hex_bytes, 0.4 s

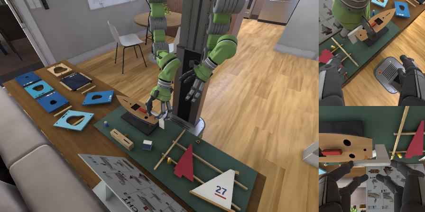R -24 545 497, -26 90 -34, 78 0 -62, 81, tips 18 -48 146, 18 49 146, -18 17 143, -18 -17 143. L 134 468 603, -55 83 -3, -12 -4 99, 126, tips 18 74 147, 18 -74 147, -18 -74 147, -18 74 147. Base. Camera 1452, 0 70 72, 100 1 0

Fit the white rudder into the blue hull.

8867EB8818108057FE7A0800800800800800800800800800800800800800800800800800800000800800800800800800800800800800800800800800800
